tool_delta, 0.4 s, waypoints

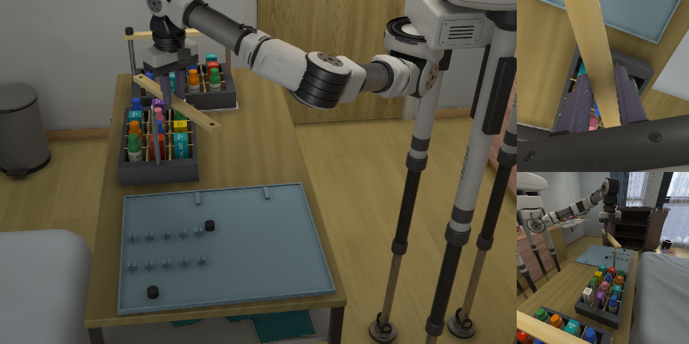R -184 691 1263, 0 100 0, -76 0 -65, 24. Base. Camera 959, 0 58 82, 100 0 0

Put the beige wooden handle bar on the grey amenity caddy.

R355451494500500552496 B500500500
